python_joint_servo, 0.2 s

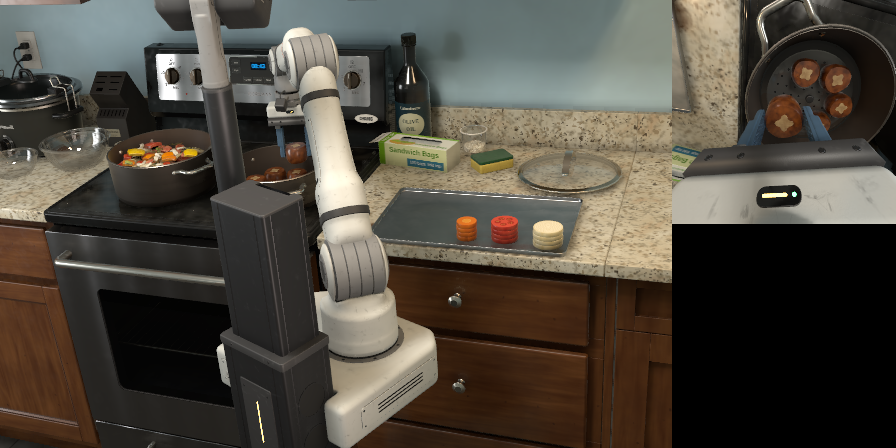R joints -57 29 81 0 71 18, 382 490 138, -1 0 -100, -63 78 0, 53. Torso joints 461. Base. Camera -996 -1084 923, 62 66 -43, 69 -71 -10
arm.servo_j([-0.987, 0.506, 1.406, 0.005, 1.238, 0.308])
arm.gripper.move(0.053)
torso.move(0.461)
base.move(0.000, 0.000, 0.000)

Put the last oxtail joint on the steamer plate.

arm.servo_j([-0.987, 0.529, 1.460, 0.005, 1.161, 0.307])
arm.gripper.move(0.050)
